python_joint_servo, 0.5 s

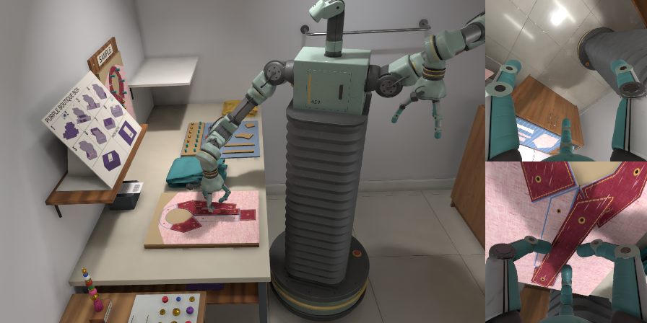R joints 19 40 -14 102 98 -138 -116, 424 -377 74, -1 0 -100, -99 -15 1, 39, tips 0 -32 134, 22 13 132, -21 13 132. L joints -4 127 25 125 -80 99 -78, 309 330 481, 0 0 -100, 0 -100 0, 142, tips 0 82 147, 71 -41 147, -71 -41 147. Torso joints 481. Base. Camera 1513 193 1073, -78 -31 -55, -34 94 -5
right.servo_j([0.331, 0.702, -0.250, 1.772, 1.710, -2.417, -2.027])
right.gripper.move(0.039)
right.move_thumb(0.000, -0.032, 0.134)
right.move_index(0.022, 0.013, 0.132)
right.move_middle(-0.021, 0.013, 0.132)
left.servo_j([-0.066, 2.221, 0.428, 2.185, -1.390, 1.733, -1.369])
left.gripper.move(0.142)
left.move_thumb(0.000, 0.082, 0.147)
left.move_index(0.071, -0.041, 0.147)
left.move_middle(-0.071, -0.041, 0.147)
torso.move(0.481)
base.move(0.000, 0.000, 0.000)

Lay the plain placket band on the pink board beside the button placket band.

right.servo_j([0.329, 0.562, -0.211, 1.633, 1.477, -2.321, -2.378])
right.gripper.move(0.024)
right.move_thumb(0.000, -0.028, 0.132)
right.move_index(0.020, 0.012, 0.130)
right.move_middle(-0.020, 0.011, 0.130)
left.servo_j([-0.066, 2.219, 0.427, 2.187, -1.391, 1.732, -1.368])
